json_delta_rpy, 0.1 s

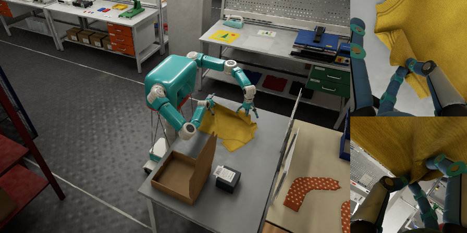R 298 128 872, 0 86 -51, -100 0 -1, 0, tips 0 -4 123, 40 0 123, 0 9 123, -75 0 122. L 592 85 897, 8 0 -100, 1 -100 0, 0, tips 0 4 124, 77 0 122, 0 -10 124, -75 0 122. Base. Camera 843 -1386 2131, -38 65 -66, 87 49 -3

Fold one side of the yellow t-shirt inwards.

{"right": {"position": {"x": 0.0, "y": -1.9, "z": -0.1}, "rotation": {"roll": 0.5, "pitch": 0.0, "yaw": 0.0}}, "left": {"position": {"x": 0.5, "y": -1.5, "z": -0.3}, "rotation": {"roll": 0.0, "pitch": -0.2, "yaw": 0.0}}}
